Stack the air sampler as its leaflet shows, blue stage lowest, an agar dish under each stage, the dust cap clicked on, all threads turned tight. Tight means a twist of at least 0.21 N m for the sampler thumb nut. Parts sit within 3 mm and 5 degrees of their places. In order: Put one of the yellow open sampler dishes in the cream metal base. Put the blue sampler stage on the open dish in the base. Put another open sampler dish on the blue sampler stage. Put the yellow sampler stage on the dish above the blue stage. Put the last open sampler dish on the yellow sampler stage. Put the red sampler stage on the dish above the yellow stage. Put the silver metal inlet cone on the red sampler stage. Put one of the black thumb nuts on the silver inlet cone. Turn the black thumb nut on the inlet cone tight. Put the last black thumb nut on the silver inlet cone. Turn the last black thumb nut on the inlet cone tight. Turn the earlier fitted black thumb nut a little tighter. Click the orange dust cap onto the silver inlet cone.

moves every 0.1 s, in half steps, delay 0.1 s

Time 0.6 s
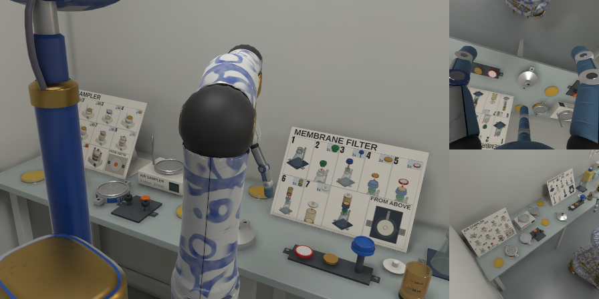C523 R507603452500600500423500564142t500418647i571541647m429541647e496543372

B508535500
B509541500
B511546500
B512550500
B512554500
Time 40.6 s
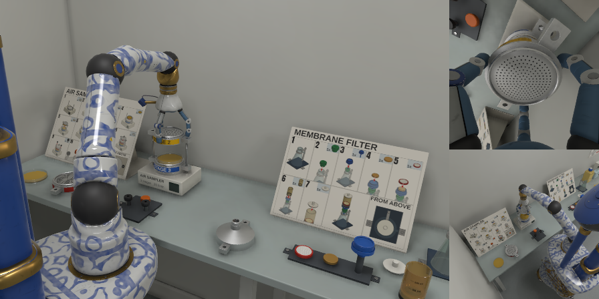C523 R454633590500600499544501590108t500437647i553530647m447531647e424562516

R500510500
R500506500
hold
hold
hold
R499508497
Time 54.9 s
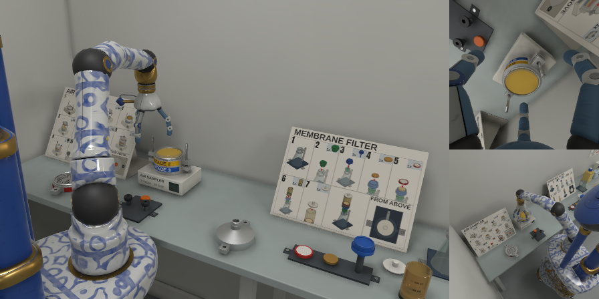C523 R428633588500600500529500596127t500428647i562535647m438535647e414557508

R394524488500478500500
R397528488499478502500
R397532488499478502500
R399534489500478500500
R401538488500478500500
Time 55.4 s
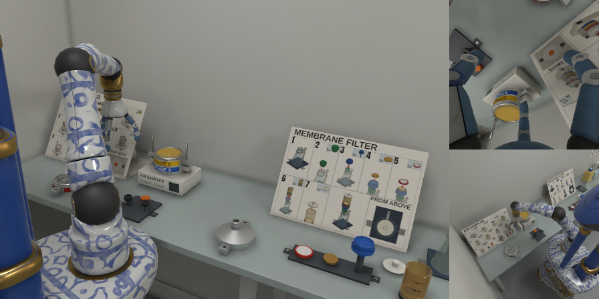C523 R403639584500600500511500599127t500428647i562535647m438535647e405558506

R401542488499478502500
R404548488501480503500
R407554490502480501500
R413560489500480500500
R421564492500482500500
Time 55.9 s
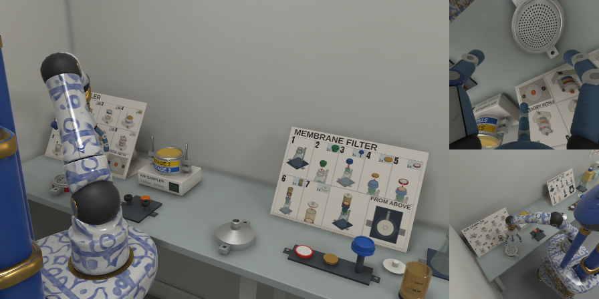C523 R377652581500600500491500600127t500428647i562535647m438535647e395563508

R440566493502486501500e462530513
R457562495501488503500
R478546497501492503500
R493530500
R498514499500498500500
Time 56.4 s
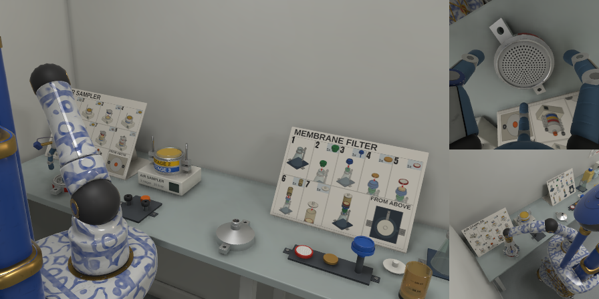C523 R365668580500600500481500598127t500428647i562535647m438535647e389569511

hold
hold
hold
hold
R501510498t500502500i498499500m501500500
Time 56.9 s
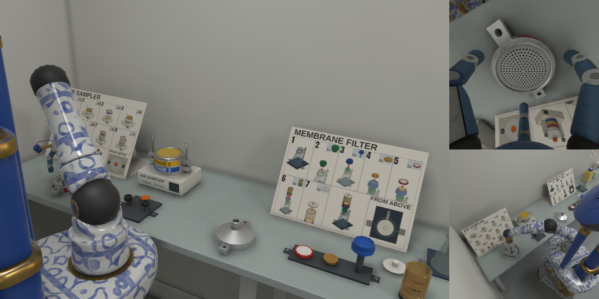C523 R365669580500600500480500598127t500428647i562535647m438535647e389570512

R502520497t500504500i497498500m503499500
R501526498t500508501i491495502m509495502
R500524500t500503500i498499500m502499500
R500522500t500502499i497499499m502499499
R500518500t500500499i499500499
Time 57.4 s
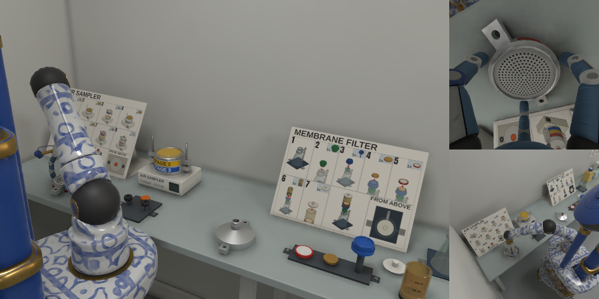C523 R365675580500600499480501598116t500434647i557533647m443533648e388572513

R500510500t500502499m502499499
Rt500502500i496498500m503498500
R501500498t500508501i489493501m510494501
Rt500514501i480488500m519489501
Rt500523500i470482497m530483498
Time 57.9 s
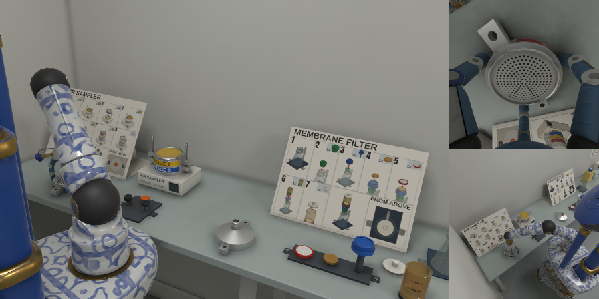C523 R365676579500600499480501598109t500437647i553531647m446531647e388572514

Rt500524499i469482496m531482497
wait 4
R500484500502500501500
R503466502
R518444502502496501500
R537428503500488500500
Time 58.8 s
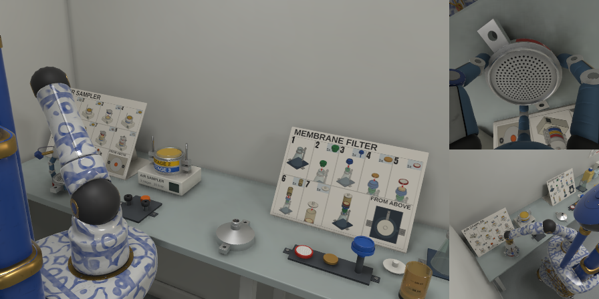C523 R365672580500600500480500598108t500438647i553530647m446531647e390569512

R557420505500480500500
R574424509500474500500
R585428510499468497500
R588432509499466497500e542474488
R587436511498464499500e541478489
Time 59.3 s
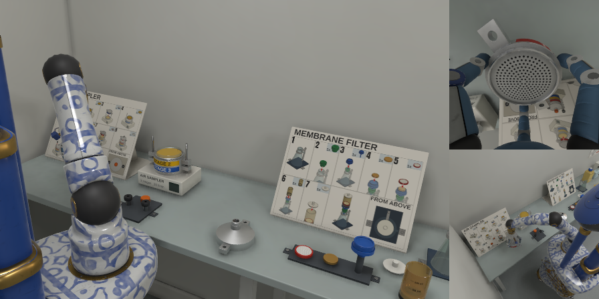C523 R383652582500600500458499591108t500438647i553530647m446531647e403560507

R587442511498462499500e541482494
R587448511500462500500
R583450510500464500500i469484497m531483497
R580454511499464497500
R579458512499462497500
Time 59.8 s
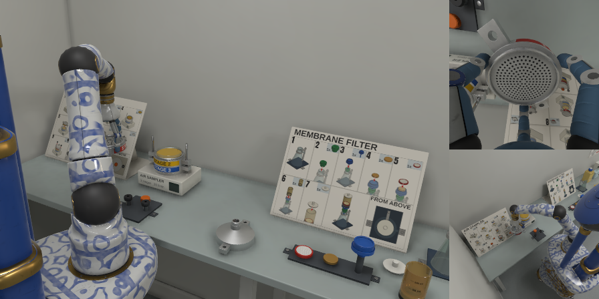C523 R406638585499600500429499571108t500438647i553530647m446531647e413556506

R578462510500462500500
R578464510500464500500
R578468510501464498500
R579472512499462497500
R579474512498462499500
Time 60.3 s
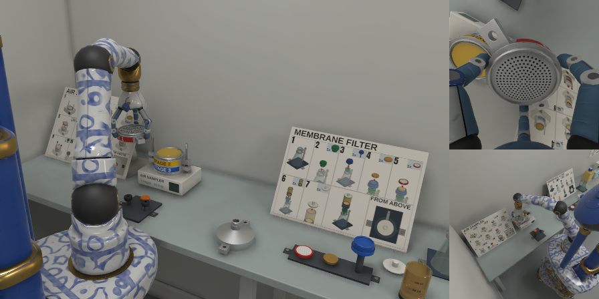C523 R427628588500600500409499542108t500438647i553531647m446531647e422556508

R579478512500462500500
R579486512501464498500
R579494512501464498500
R573508514500464500500
R564518512500468500500
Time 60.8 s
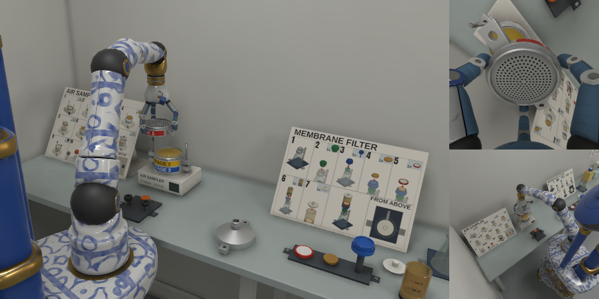C523 R448625592499600500400499509108t500438647i553531647m446531647e431560513

R542522509501478498500
R521520505501488498500
R507512500
hold
R498498499
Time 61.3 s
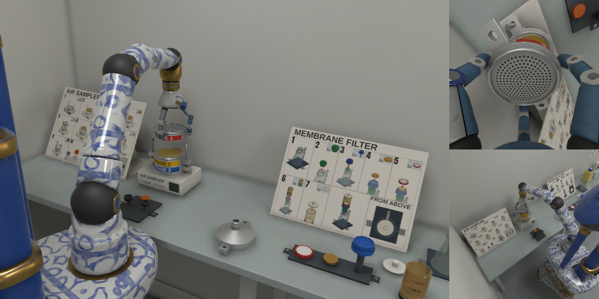C523 R456630593500600500400500494108t500438647i553531647m446531647e434561515

hold
hold
hold
R499498497
R497500493
R494500491
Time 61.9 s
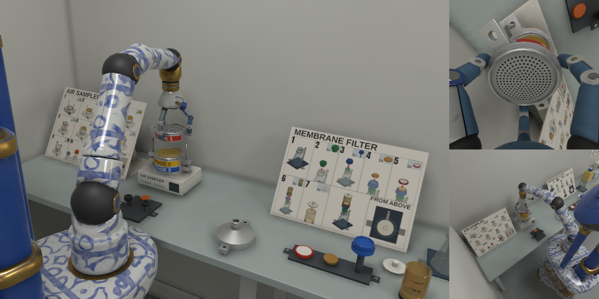C523 R456630593500600500400500494108t500438647i553531647m446531647e434561514

R494500491500498500500
R497502491
R497504491
R496504492e491498496
R496506495e491500499
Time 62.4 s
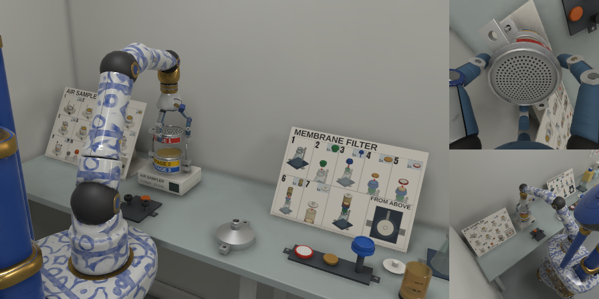C523 R455631590500600500400500493108t500438647i553531647m446531647e433559512

R499508497
R501508498
R500510500
R498510499
R498506499
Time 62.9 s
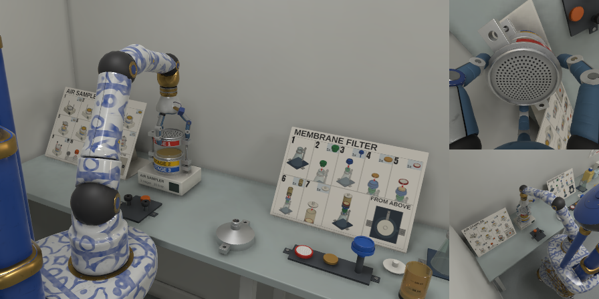C523 R454634590500600500400500493108t500438647i553531647m446531647e432560513

hold
hold
hold
R501510498
R501522498
R500532500
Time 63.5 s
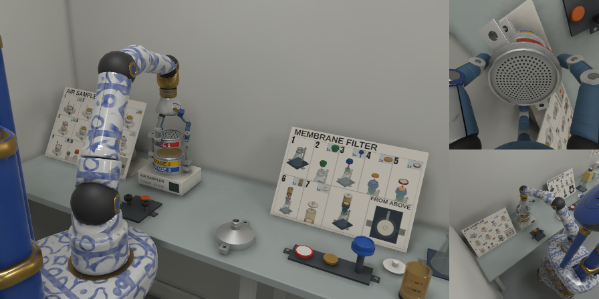C523 R454637590500600500400500493108t500438647i553531647m446531647e433560513

R500536500
R501536498
R500532500
R500522500
R500512500i469482497m532484497
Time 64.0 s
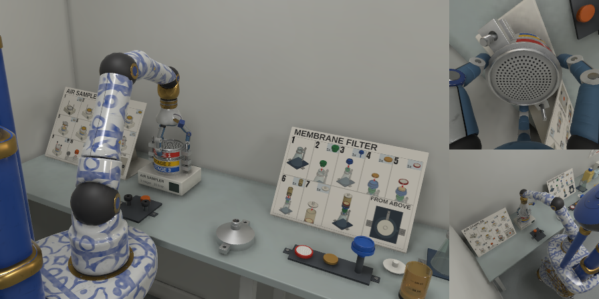C523 R454646590500600500400500493108t500438647i553531647m446531647e433561515

R500504500
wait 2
Rt500511500i484491500m516492500
Rt500499500i499500500m500499500
Ri501501500m499500500
Rt500499500i501501500m499501500
Rt500499500i501501500m499501500
Rt500498500i502501500m498501500
Rt500494500i505503500m495503500
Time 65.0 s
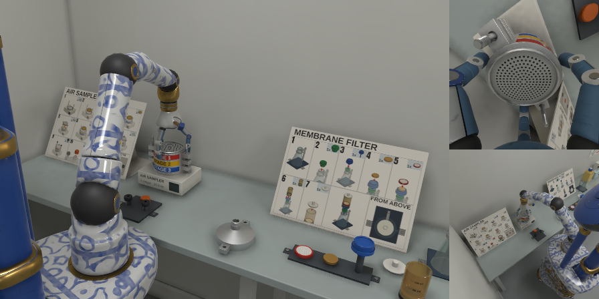C523 R454647590500600500400500493114t500435647i555532647m443533647e433562515

Rt500495500
Rt500497500i503502500m498501500
R501496498i502501500
R501484498t500498500i502501500m499501500
R501466498
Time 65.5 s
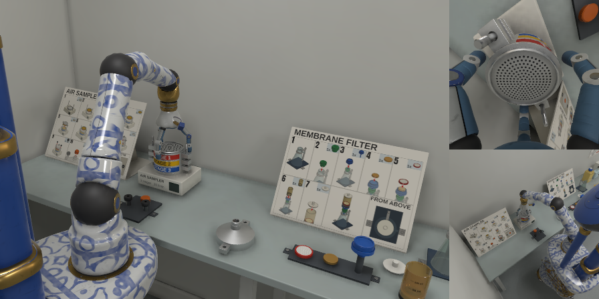C523 R454646590500600500400500493124t500430647i560535647m440535647e433561515

R507444493498502499500
R517428482498508499500
R537434457500520500500
R552450434500530500500
R560468422499536502500
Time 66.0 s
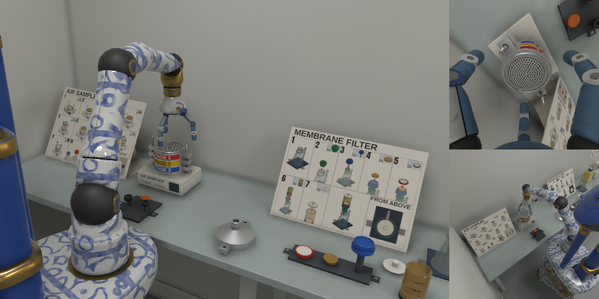C523 R463629580500600500400500510126t500428647i561535647m439536647e434555506

R557484423499538502500
R556498425500538500500
R552506427498538499500e499482463
R550512427498538499500
R548518429498538499500
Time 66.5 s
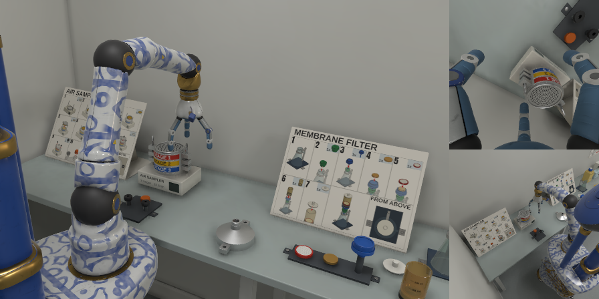C523 R476630562500600500409500541126t500428647i561535647m439536647e435549494

R550522427500538500500
R548524429499538502500
R548526429498538499500
R547530428498538499500
R546534429500538500500
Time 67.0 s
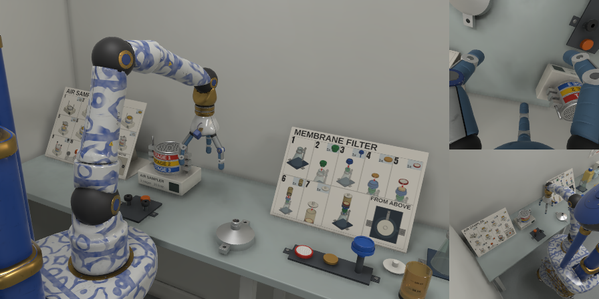C523 R489637542500600500429500570126t500428647i561535647m439536647e437547486

R546538429500538500500
R546540429498536499500
R544540428498536499500
R543544430498538499500
R543548430498538499500
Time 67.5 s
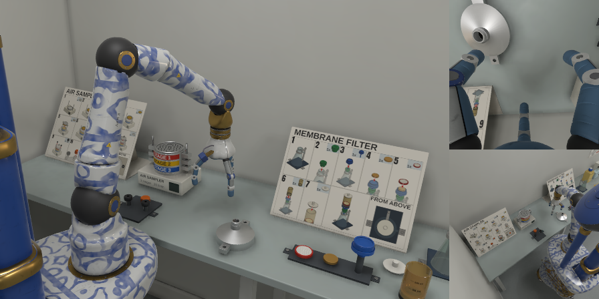C523 R501648524500600500458500591126t500428647i561535647m439536647e441547485

R543550430500538500500
R541552433500538500500e526512525
R537552438498534499500
R531550448498528499500
R521538466498520499500
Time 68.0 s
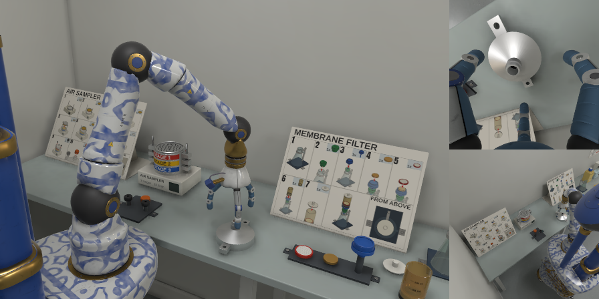C523 R512663506499600500491500600126t500428647i561535647m439536647e449551490

R510524482499512497500
R502512494
R501504498500500500500
hold
hold
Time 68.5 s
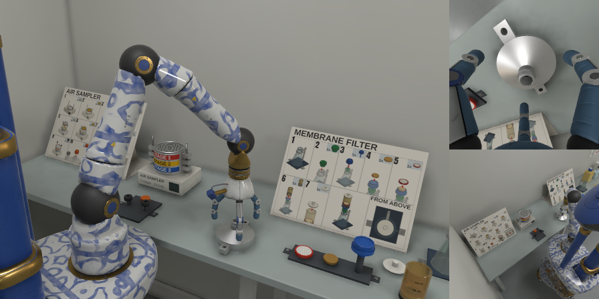C523 R513666505500600500494500600126t500428647i561535647m439536647e451552492

R498510503t500502500i499499500m501499500
R495524507t500506501i496498501m504497501
R497530505t500502500i499500500m501499500
R499530502t500503501i497498501m503498501
R500528500t500505500i493496501m507496501
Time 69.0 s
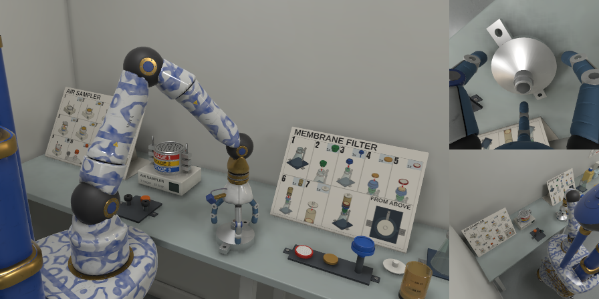C523 R513671506500600500494500600121t500432647i559534647m441534647e454554495

R501526498t500500499i500500499m500500499
R498522499t500502499i499499499m501499499
R498518499i499499500m501499500
R500510500t500512501i485491501m515491501
Rt500521500i473485499m527485499
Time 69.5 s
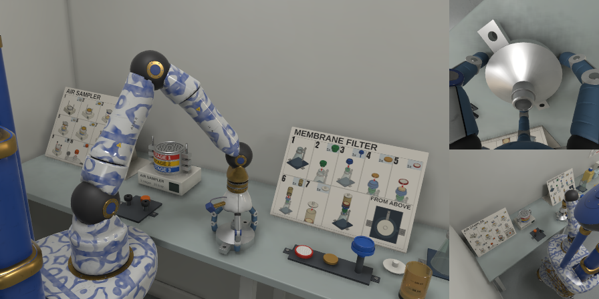C523 R513677505500600500494500600111t500436647i555531647m445532647e456556497

R500500500t500518500i476487499m524486499
Rt500519499i475486498m525486498
Rt500524499i468483496m532482496
Rt500525499i467482496m533481496
hold
Rm533481496
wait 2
R499484502
R497468505501498498500
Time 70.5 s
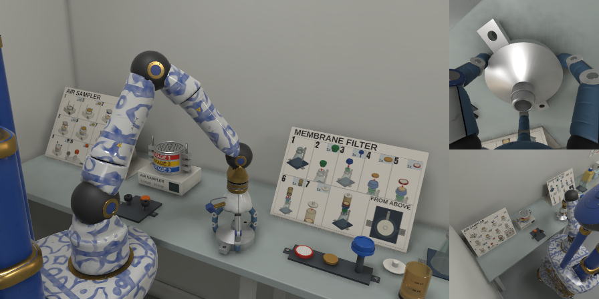C523 R512676506500600500494500600108t500438647i553530647m446531647e456556496

R486448517501492498500
R474434535502486501500
R462428552499478502500
R453428562499472502500
R447432570500468500500
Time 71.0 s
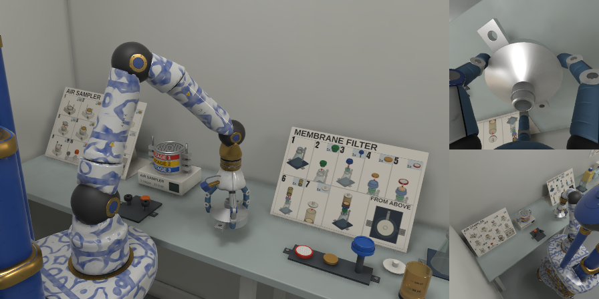C523 R505659516500600500478500598108t500438647i553530647m446531647e444549489

R448436573502466501500
R448442576502464501500
R448446576500464500500
R448450573500464500500
R449454572501462503500
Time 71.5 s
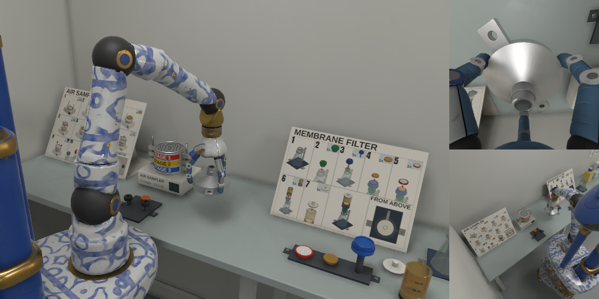C523 R490644535501600500448501585108t500438647i553530647m446531647e437546484

R453458569501462503500
R455462569500462500500
R455464569500462500500e487506523
R454466568502464501500e488508528
R455468569502464501500
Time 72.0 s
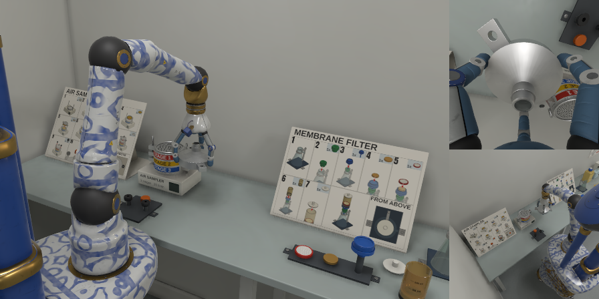C523 R478634554500600500421501562108t500438647i553530647m446531647e434548489

R457470567502462501500
R458474568500462500500
R457474570500464500500
R459478571500464500500
R459482571502462501500
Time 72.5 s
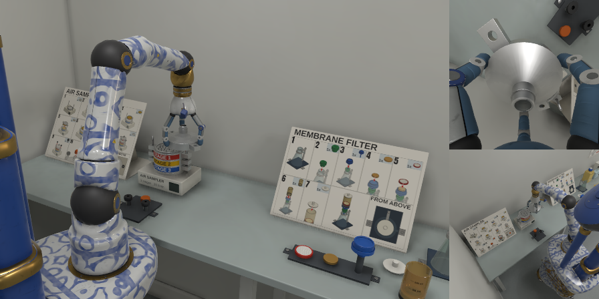C523 R466627573500600499405501531108t500438647i553530647m446531647e433552499

R460488572502462501500
R463494572502464501500
R468508568500466500500
R474518560500470500500
R485522540503480499500
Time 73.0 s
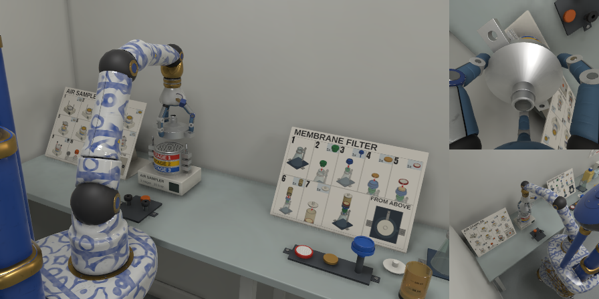C523 R457627591500600499400500499108t500438647i553530647m446531647e434560514

R493520517503490499500
R498510503
hold
hold
R501498498
hold
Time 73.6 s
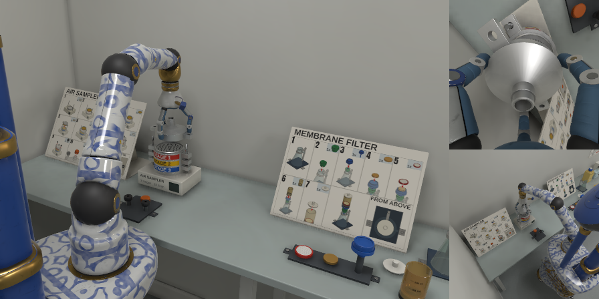C523 R456630593500600500400500495108t500438647i553530647m446531647e434562515

hold
R499498497
R497500493500498500500
R497502491
R495504489
R494504491
R496504492
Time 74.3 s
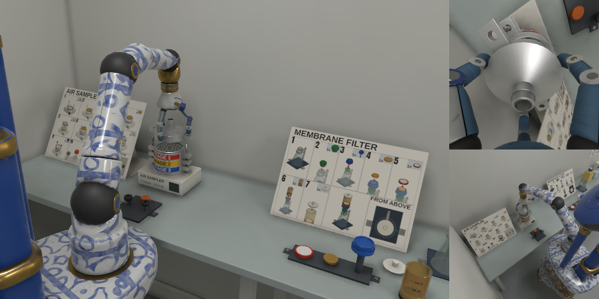C523 R455631591500600500400500494108t500438647i553530647m446531647e433560513

R497506493
R499506494
R499508497
R498510499
R498510499
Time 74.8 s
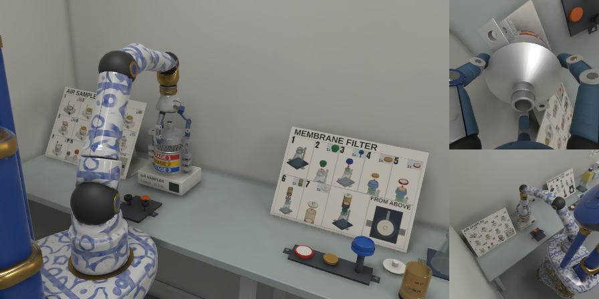C523 R455633590500600500400500494108t500438647i553530647m446531647e433559513

R500508500
R500506500
hold
hold
R501498498
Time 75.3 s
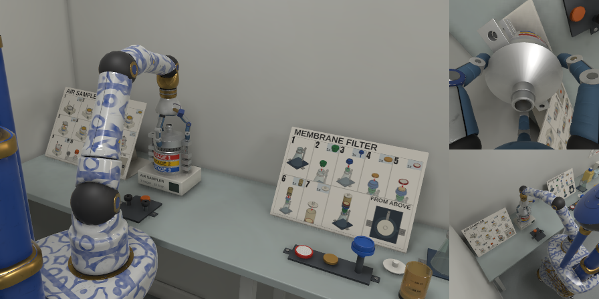C523 R454635590500600500400500494108t500438647i553530647m446531647e433560513

hold
R500504500
R500512500
R500518500e494504505
R501522498e493504507
R500520500500498500500
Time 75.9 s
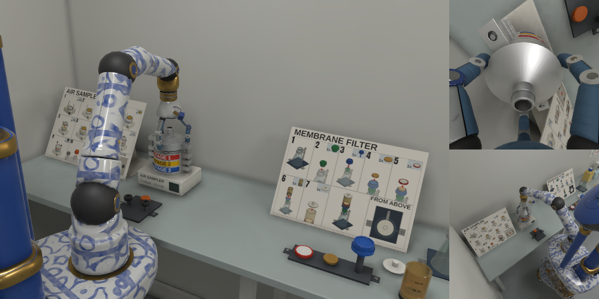C523 R454639590500600500400500494108t500438647i553530647m446531647e432560514

R501514498
R500508500
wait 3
Rt500513500i483491500m517490500
Rt500501500i500500501m500500501
R500500500t500499500i501500500m499500500
Rt500498500i501501500m499501500
Rt500498500i501501500m499501500
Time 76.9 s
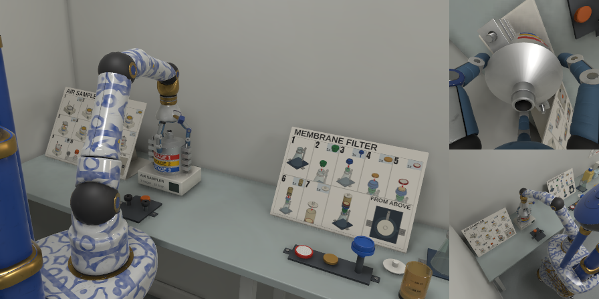C523 R454641590500600500400500493114t500435647i556532647m443532647e432561514

Rt500498500i502501500m498501500
Rt500495500i505503500m496503500
Rt500496500
R500496500i502502499m498501499
R500484500i501501499
R499468497t500506500i500500499
R497444493t500512500i495497500m505497500
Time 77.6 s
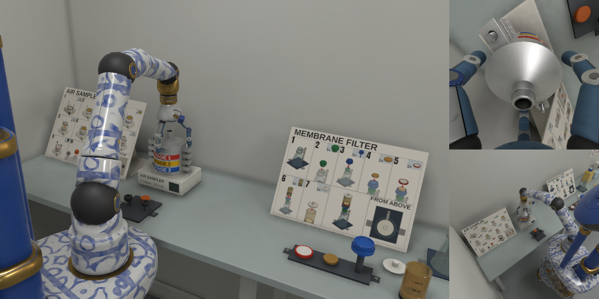C523 R454639590500600500400500493122t500431647i559534647m441534647e432560513

R493432486t500512500i490494500m510495500
R476450457500502500500t500508500i490494500m511494500
R458482430t500504500i490494500m510494500
R450514417499502502500t500503500i490494500m510494500
R449538419499504502500t500504500i490494500m510494500
